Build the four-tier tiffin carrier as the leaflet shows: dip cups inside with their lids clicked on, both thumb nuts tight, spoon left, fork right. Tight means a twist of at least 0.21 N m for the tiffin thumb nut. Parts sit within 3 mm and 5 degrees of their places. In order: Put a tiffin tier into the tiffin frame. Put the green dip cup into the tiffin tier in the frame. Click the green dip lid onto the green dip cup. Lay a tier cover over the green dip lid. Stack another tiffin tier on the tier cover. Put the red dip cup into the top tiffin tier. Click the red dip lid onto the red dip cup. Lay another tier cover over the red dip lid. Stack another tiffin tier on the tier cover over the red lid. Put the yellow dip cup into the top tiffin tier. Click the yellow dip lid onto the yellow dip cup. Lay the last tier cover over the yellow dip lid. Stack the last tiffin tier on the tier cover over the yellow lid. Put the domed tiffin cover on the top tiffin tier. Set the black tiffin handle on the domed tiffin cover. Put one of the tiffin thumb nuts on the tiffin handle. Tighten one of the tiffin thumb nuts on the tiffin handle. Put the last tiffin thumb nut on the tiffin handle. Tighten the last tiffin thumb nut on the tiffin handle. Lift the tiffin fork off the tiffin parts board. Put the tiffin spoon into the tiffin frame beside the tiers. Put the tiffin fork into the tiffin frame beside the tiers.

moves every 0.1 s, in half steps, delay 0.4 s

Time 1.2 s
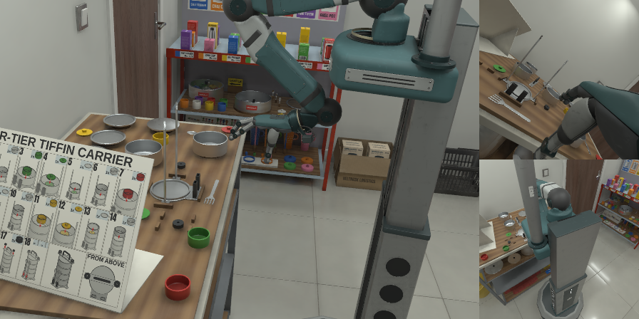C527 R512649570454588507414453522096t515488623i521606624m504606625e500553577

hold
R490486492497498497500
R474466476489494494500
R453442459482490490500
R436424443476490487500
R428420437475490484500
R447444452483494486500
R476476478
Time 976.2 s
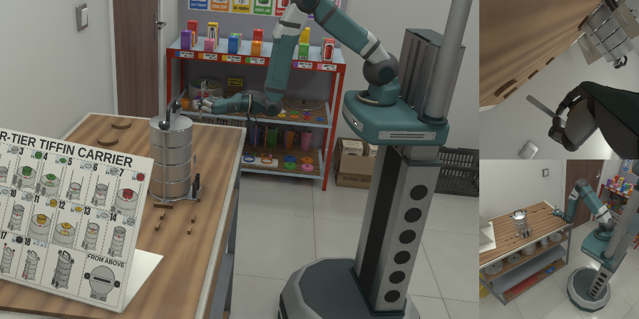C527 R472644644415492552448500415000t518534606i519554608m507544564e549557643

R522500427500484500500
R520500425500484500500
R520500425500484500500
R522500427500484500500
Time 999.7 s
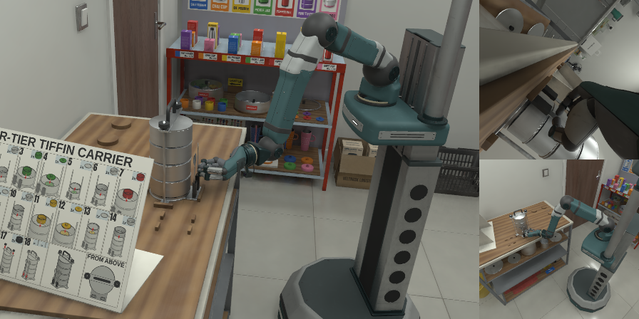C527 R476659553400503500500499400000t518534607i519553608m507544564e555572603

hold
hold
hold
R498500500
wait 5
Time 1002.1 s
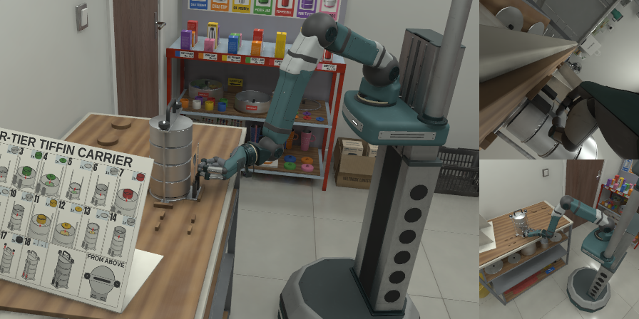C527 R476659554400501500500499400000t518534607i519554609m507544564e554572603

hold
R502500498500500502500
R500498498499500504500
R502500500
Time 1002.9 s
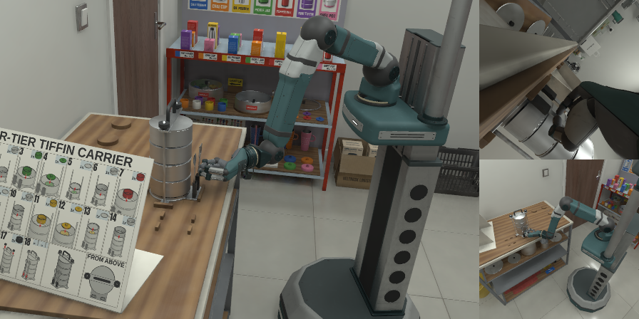C527 R477659553400496499501500400000t518535606i518555609m507544564e554574602

R502502500502500502500
R502504500502500502500
hold
hold
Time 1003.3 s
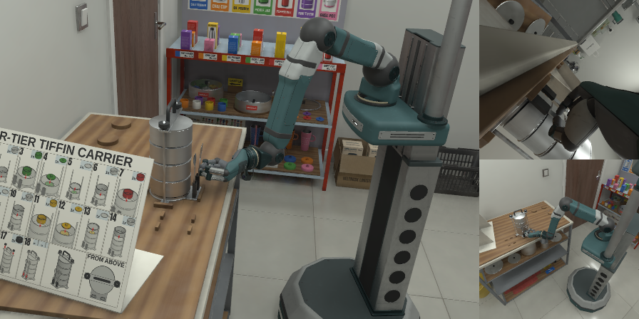C527 R477659553400494499501499400000t518535606i519555609m507544564e554575602

hold
hold
hold
hold
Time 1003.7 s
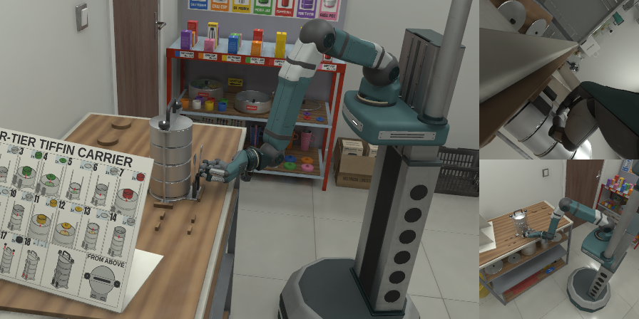C527 R477659553400493499501500400000t518535606i519555609m507544564e554576602

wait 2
R500500500
R500500502498500498500
R498500502
R498500502500500498500
R498500500500500498500
hold
R500500500500500498500
R500500502500500498500
R500500502500500498500
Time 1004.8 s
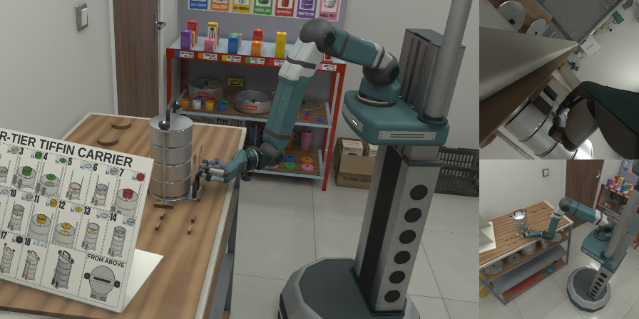C527 R477659553400494499501500400000t518535606i519555609m507544564e554575602

R500500502498500498500
R498500500498500498500
R498500500500500498500
R498500500500500498500
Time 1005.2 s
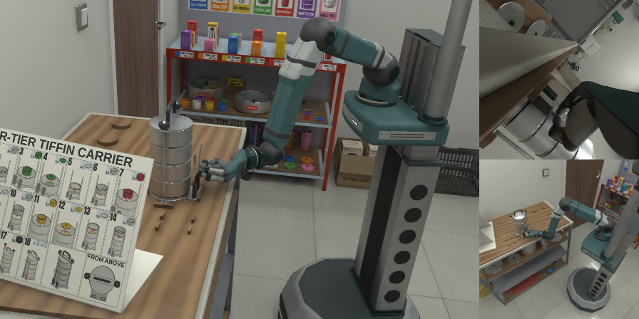C527 R477659554400496499501499400000t518535606i519555609m507544564e554575602

hold
R500500500500500498500
R500500500500500498500
R500500500498500498500
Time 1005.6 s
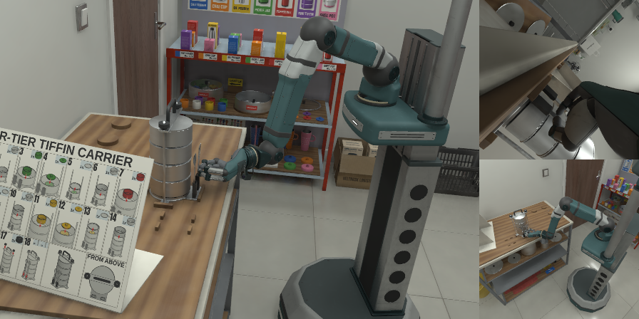C527 R476659554400497500500499400000t518535606i519555609m507544564e554574602

R498500502498500498500
hold
R500500500500500498500
R500500500
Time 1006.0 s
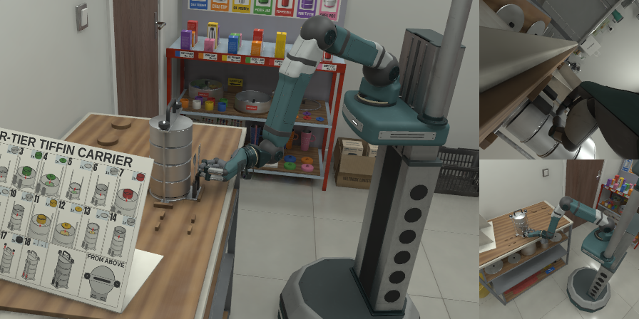C527 R476659554400499500500499400000t518535606i519555609m507544564e554574602

R500500500500500498500
hold
R498500500500500498500
hold
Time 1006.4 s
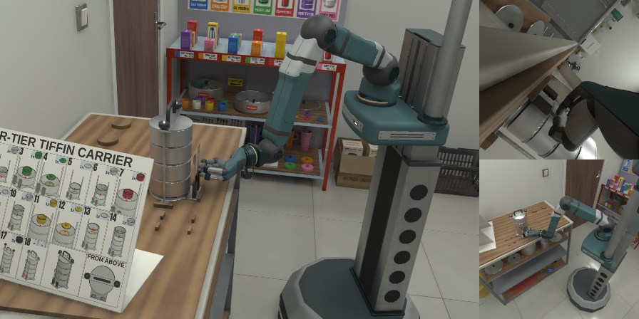C527 R476659554400500500500499400000t518535606i519555609m507544564e554573603

hold
hold
hold
hold
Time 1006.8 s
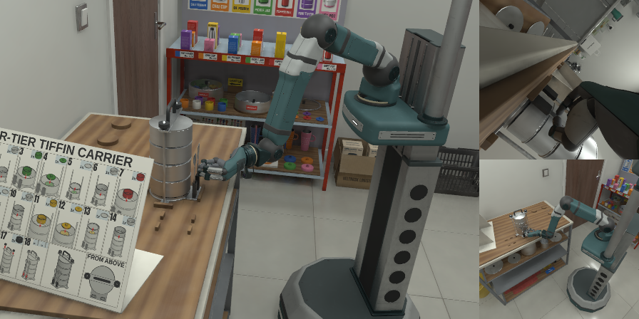C527 R476659554400501500500499400000t518535606i519555609m507544564e554573603

hold
hold
hold
R500500502
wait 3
Rt500502499i501497498
Rt499500500i500499500
Rt500498500i500502500
